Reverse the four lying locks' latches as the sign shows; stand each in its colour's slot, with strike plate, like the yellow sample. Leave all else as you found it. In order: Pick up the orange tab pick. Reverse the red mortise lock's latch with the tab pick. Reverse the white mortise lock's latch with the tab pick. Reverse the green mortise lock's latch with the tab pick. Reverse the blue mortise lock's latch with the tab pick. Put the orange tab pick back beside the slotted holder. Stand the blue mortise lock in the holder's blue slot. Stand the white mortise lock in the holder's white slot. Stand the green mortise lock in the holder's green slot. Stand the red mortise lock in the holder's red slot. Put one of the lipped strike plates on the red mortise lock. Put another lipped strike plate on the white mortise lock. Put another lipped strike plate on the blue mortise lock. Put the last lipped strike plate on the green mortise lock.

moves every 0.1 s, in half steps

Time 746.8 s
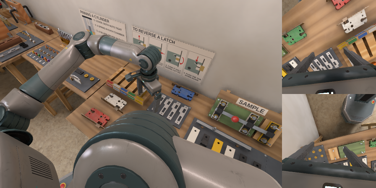C551 R571629219500600500447500585128e498543259 L508649355500600500447500585128e434593396

R498498498500500500460 L498498498500500500460
R501494492498500498460 L496496498
R504490478494502495460 L494494497500496500500
R518480452483502485460 L487490493500492500500
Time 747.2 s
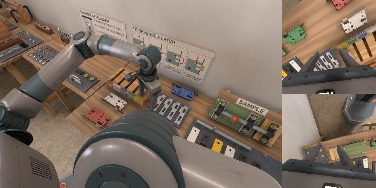C551 R572628218501600499448501585070e498543259 L508649355500600500447500585088e434593396

R536466423472504476477 L479486488500484500500
R555444391457506467500e500520526 L468484483500476500500
R571420360443508461500e505528532 L460486479500468500500
R575394341432508455500e505536538 L456490476500464500500
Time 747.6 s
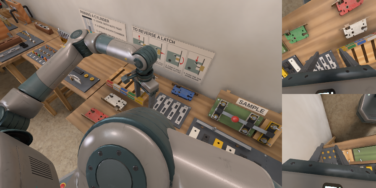C551 R579621203515597480452525584047e498545262 L504647353500600500438500578088e432591397

R571368334424508454500e510544543 L452492474500462500500
R559344339420508456500e514552545 L452492474500462500500
R544324346416508459500e520558545 L450490472500462500500
R527310359415508465500e526568544 L450492472500460500500
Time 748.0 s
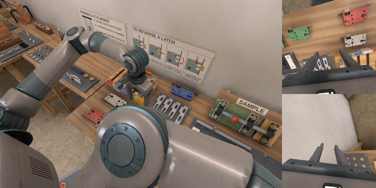C551 R590596175535571439468571563047e499551268 L495646349500600500421500562088e428589399

R510298373411510471500e534578541 L450492472500460500500
R491288392410512477500e541590541 L452492472500460500500
R475280412406516484500e549602536 L452490472500462500500
R457274437405520488500e557614531 L452492472498462500500
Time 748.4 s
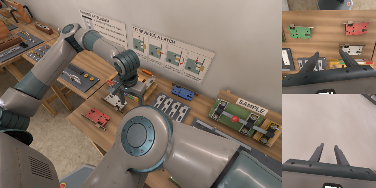C551 R589564157536530412481595525047e504562273 L488644344500600501410500543088e425586400

R443270465405524492500 L450492472498460500500
R429270494405528496500 L450492472498460500500
R422274523405530498500 L450492472500460502500
R412284549406534500500 L452492472500462502500
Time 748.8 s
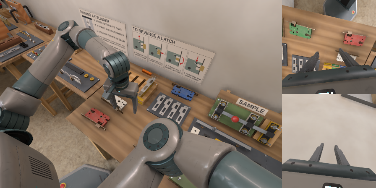C551 R578528155523483404483596478047e514579276 L480643340500600500403500522088e421583401

R406296576408538500500e580646467 L452490472500462500500
R398312603410544499500e582646449 L454492474500464500500
R392328627413548497500e579638435 L456492476498466500500
R392352651415550497500 L464494481498472500500
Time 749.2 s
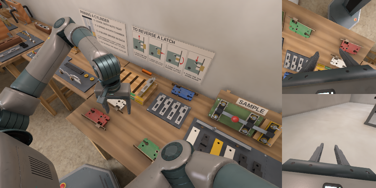C551 R563499171503440420474577442047e525599270 L473642336501600500400501503088e419580401

R398374673419550495500 L473494486498478500500
R405400692423548492500 L483496489
R415422706425546490500e558600397
R424446717427542488500e550586398 L496498496
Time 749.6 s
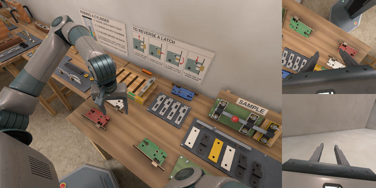C551 R550484196486416447461554426047e534616258 L471642335501600500400501495088e417578401

R432464722429540488500
R438484726431538486500
R440500728432538483500
R444520725434538481500
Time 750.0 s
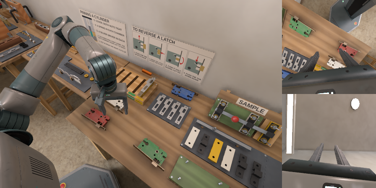C551 R540479231473405484447528420047e541626243 L471642335500600500400500495088e417579401

R450536725434538481500e529514391
R452554723436540477500e525504392
R456572718436540475500e523486392
R457590710435540469500e520476396
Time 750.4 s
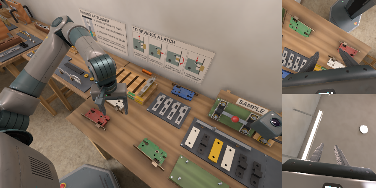C551 R531488270462411527431507428047e545627227 L471642335500600500400500495088e417578401

R460608702437538467500e516466400
R464624694437536463500e512454405
R467640683439536461500e509448413
R474656671438534457500
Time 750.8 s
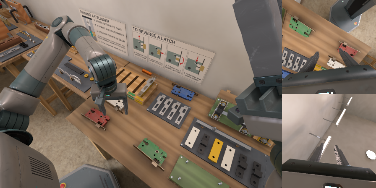C551 R526507301456434561419500442047e547622213 L471642335500600500400500495088e417578401

R479670658438530455500
R484682644436528453500
R491692631436526451500
R495702613434522449500e495428468
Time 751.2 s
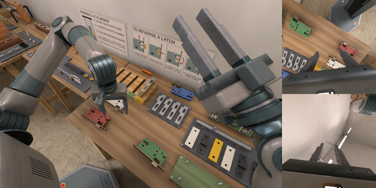C551 R524535324455469584411504454047e547612204 L471642335500600500400500495088e417579401

R500712596433518447500e492428479
R504720576431512445500e491430489
R508728553429508446500e492436501
R512730527427504446500e491438507
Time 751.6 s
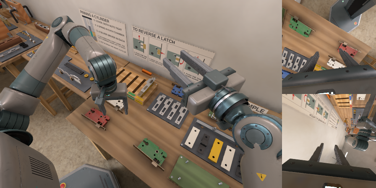C551 R524570336458513590411514456047e546601201 L471642335500600500400500495088e417579401

R516732503423500446500e491444515
R524730474419496446500e490442521
R534724449414494449500
R546714420410494449500
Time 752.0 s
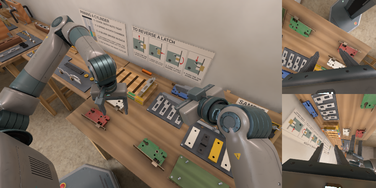C551 R528602334465554576416518449047e545593203 L471642335500600500400500495088e417578401

R558700395404494450500
R572678372400496450500
R584652355398498452500
R593614342396504452500
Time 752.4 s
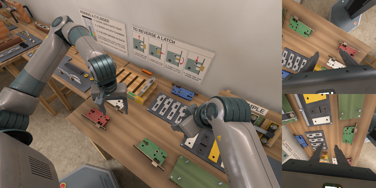C551 R538632317483592536421510439047e542584209 L471642335500600500400500495088e417578401

R595578334398508454500
R587540342406512458500
R573512362417514463500e471446563
R553494393435512471500e469446557
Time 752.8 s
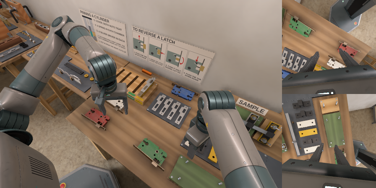C551 R554643290508598481418495443047e539576217 L471642335500600500400500495088e417578401

R534486427454510478500e472452546
R518486456473506486500e479466534
R506490477485504493500 L498498498
R501494490
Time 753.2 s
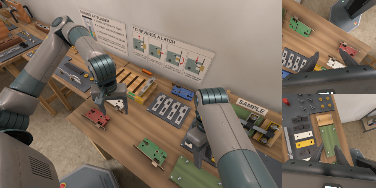C551 R557641282514593465416493447047e535569222 L471642335500600500400500495088e417578401

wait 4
L498498498
R496500498 L498498496
hold
hold
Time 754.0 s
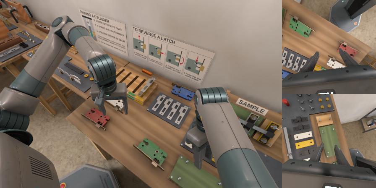C551 R557641282514592464415492447047e534569222 L471642335500600500400500495088e417578401

L498496498
hold
hold
hold
B500500501
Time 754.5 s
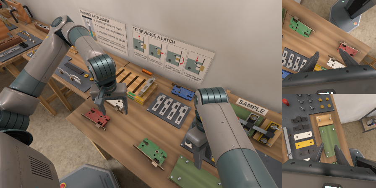C551 R557641282514592464415492447047e534569222 L470642335500600500400500495088e417578401

B501499506
B502497515
B504495525
B506493535
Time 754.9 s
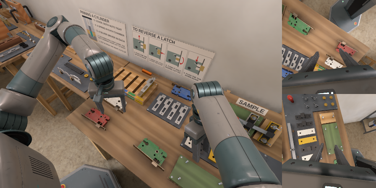C551 R557641290516592465418492443047e537569228 L467642338500600500401500490088e412578401

B508492544
B509490553
B510489560
B512487567
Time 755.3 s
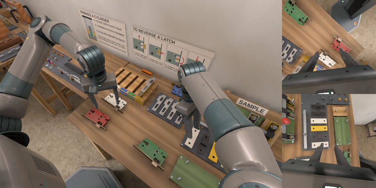C551 R554641314521592468429492430047e544569248 L458642347500600500403500474088e395578401

B513486573
B513486578
B514486581
B515485582
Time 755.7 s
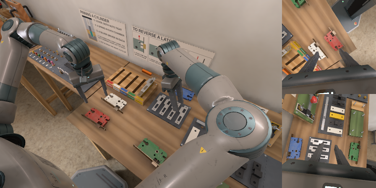C551 R542641348528592474446492416047e548569280 L442642358500600500412500453088e369578395

B515485583
L500500498 B514485582
B514485580
B513486577
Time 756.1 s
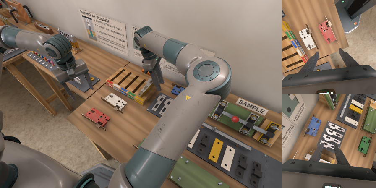C551 R523641378533592481468492406047e545569314 L423642364501600500426500433088e343578384

B512487573
B511488567
B510489560
B509490552
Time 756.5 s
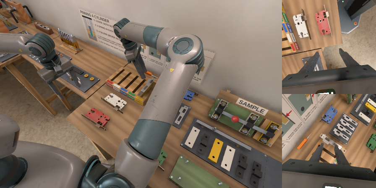C551 R503641399536592488486492401047e535569341 L407642366501600500440500420088e324578369

B508492543
B506493534
B504495524
B502497514
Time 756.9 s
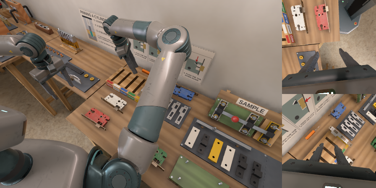C551 R492641408537592491495492400047e529569355 L400642366501600500447500415088e315578360

hold
hold
hold
hold
R508504505500502496500 L509502493
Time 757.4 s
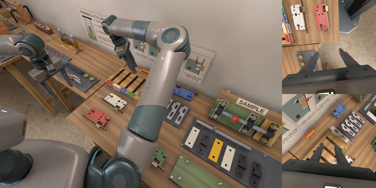C551 R492641408537592491496492400047e528569356 L399642366501600500447500415088e315578359

R517510517499504488500 L523508486
R537526537500506476500 L550518474498500502500
R555540558499508464500 L575530462
R575554578500512452500 L602540449496500502500
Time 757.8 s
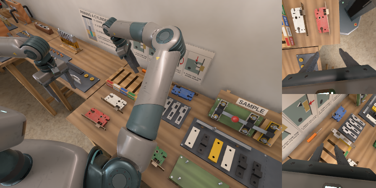C551 R496644413546588490492492401047e523571359 L405644363500600500447499415088e321578363

R586562589501514444500 L619548440496500502500e633496553
R588560591503514444500 L631552435494500502500e649498552
R579554584504510446500 L633552433e656502545
R563540563505508457500 L625548436496500500500e649508536
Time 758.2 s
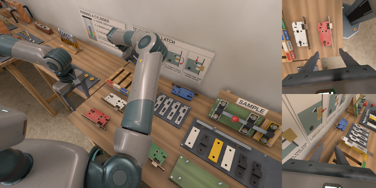C551 R509654427568572485482496402047e509583368 L425652354498600497448496415088e344577371

R542526545504504470500 L612542441496500500500e635510525
R524512524 L585534455e602512516
L559522467e571514510
R502500502502498496500 L533512481498500500500
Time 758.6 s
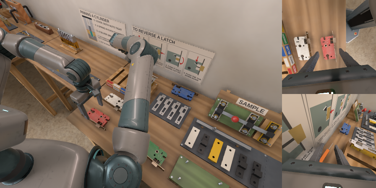C551 R515658433576563484480499402047e502590372 L439658347497600496448495415088e363577374

hold
R498498498
hold
hold
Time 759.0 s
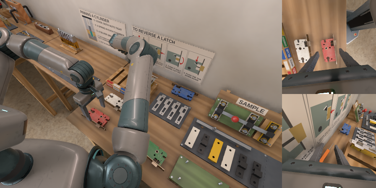C551 R515658433577562485481500402047e502590372 L442659345497600495448494415088e365578375

hold
hold
R500496498 L498498498
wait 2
R500506498 L498508498
R500518498500502500500 L498518498
R500538498 L496538498
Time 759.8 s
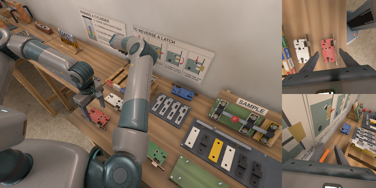C551 R515659433577562484480500402047e502590372 L442661345497600495448494415088e365579375

R502554498 L496554498
R502562498502502498500 L496564498
R502558498 L498562498502498498500
R500546498 L498550496
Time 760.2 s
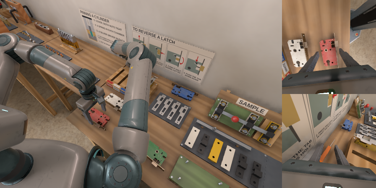C551 R515669433577561484479500402047e501596373 L441670346497600495448494415088e366585377

R500530498 L498534496
R498516498 L498518498500500500500
L500508498
hold
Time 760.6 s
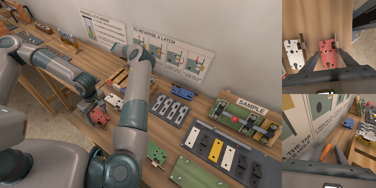C551 R515672433577561484479501402047e501599374 L441674345497600495448494415088e366588378

R500498496500500502460 L500500498500500500460
R500498496500500502460 L500500498500500500460
R500498496500500500467 L500500498500500500460
L500500498500500500490
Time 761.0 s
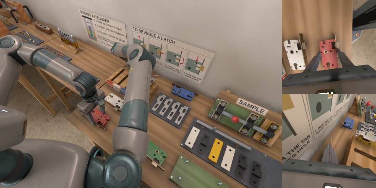C551 R515672433577561484479500402000e501599374 L441674345497600495448494415069e366588378

R500500498500500500500 L500500498500500500490
R500498498 L500500498500500500490
hold
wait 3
R500490498
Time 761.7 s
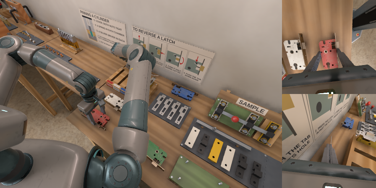C551 R515672433577561484479500402000e501599374 L441674345497600495448494415069e366588378

R500482498
R500468496
R500458494500500500527
R499452488
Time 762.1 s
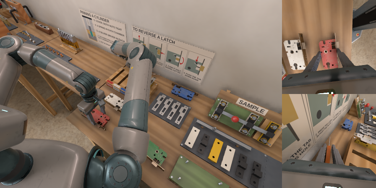C551 R515668433577561484479500402034e501597373 L441674345497600495448494415069e366588378

R501450484
R501458482
R501470486
R499482492
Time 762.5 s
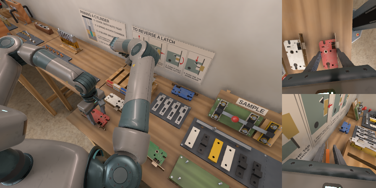C551 R515662431577561484479500402034e503591372 L441674345497600495448494415069e366588378

R500490496500500500500
hold
hold
hold
R498502498500494500500
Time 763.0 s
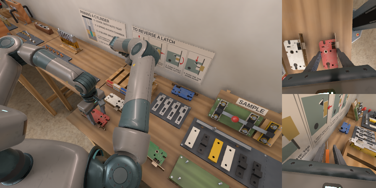C551 R515661431577561484479500402034e504591372 L441674345497600495448494415069e366588378

R498504500500490500500
R498512502500484500500
R500520502500482500500
R500530500
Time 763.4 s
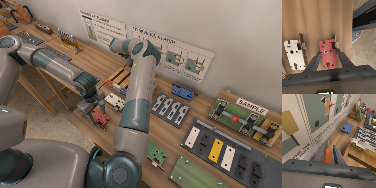C551 R515663431578561489486500401034e505590371 L441674345497600495448494415069e366588378

R498538500
R498540500500496500500
R498540498
R498532498
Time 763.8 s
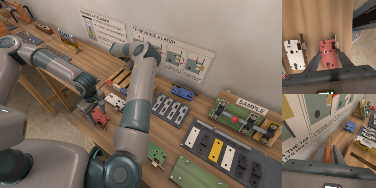C551 R515669431579561492490500401034e506593372 L441674345497600495448494415069e366588378

R500524498
R500512498
hold
hold
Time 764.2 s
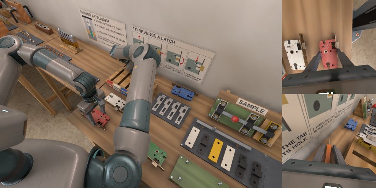C551 R515672431579561492490500400034e506595372 L441674345497600495448494415069e366588378

R500498498500500500466
hold
hold
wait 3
R498492494 L498490498
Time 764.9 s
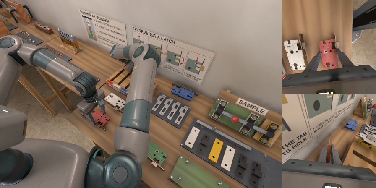C551 R515672431579561492490500400015e506595372 L441674345497600495448494415069e366588378

R495484490 L498480498
R491466485 L498458500500498500500
R484448479496496502500 L496438500502492498500e481458486
R474430472487490507500e501448486 L493424507502480496500
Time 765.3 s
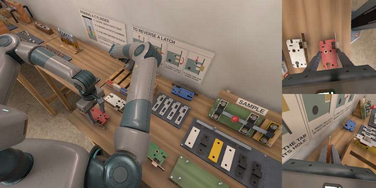C551 R515670430579561492490500400015e507592371 L441671346497600495448494414069e365585377

R463422467475480514500 L487424515501464492500
R453422462462466521500 L482434526499446488500
R442428459450454526500 L477446534497432484500
R436438457444444531500 L475456538497422482500
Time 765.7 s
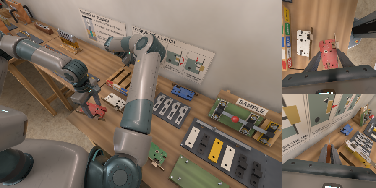C551 R509658426574566493503486401015e509581368 L439660348503600495467496406069e355578374

R432444455441438533500 L473462540494416480500
R432448453442432533500 L471464540490414481500e402492474
R432448453444430533500 L471464542488414481500e403494472
R430448454446428532500 L471462542484414481500e405498470
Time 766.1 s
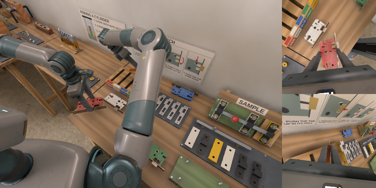C551 R497649418563578495545458421015e513574364 L435654356517598496517493402069e340577370

R430448454449426534500e512456475 L471462542482416479500e409502467
R430450454451424534500e510456475 L471462542480416480500e411506467
R430448454455422534500 L471462542478416480500e415508467
R430448454458420532500 L471462542474416480500e419512467
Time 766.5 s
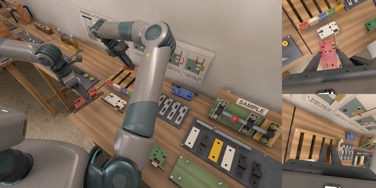C551 R487642412551586495575452454015e516567359 L431649362528596496553481418069e326577365

R430448454462418531500e516474481 L473462542470418478500e423512464
R430448454464416531500e512470477 L473462542468420479500e427512464
R430446454469414533500e514474479 L473462542466422479500e431512464
R430446454471414533500e517486485 L473464538466428481500
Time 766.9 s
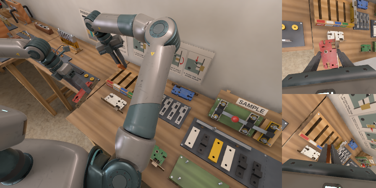C551 R475633404536593497593465509015e519562356 L426643370542591497582460459069e314578359

R430448454475412532500 L477468534468436483500
R430448454478412530500 L484474525475450486500
R430448454482410530500 L489480517483466489500
R432446453484410529500 L495486508492480495500
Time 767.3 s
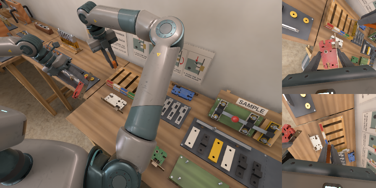C551 R463625397521598499582483555015e522561354 L423639375551586498586449492069e307580354

R432444453488410529500 L496492502
R432446453492408529500
R430446454496410528500e508510503
R430454456498414528500e504512506
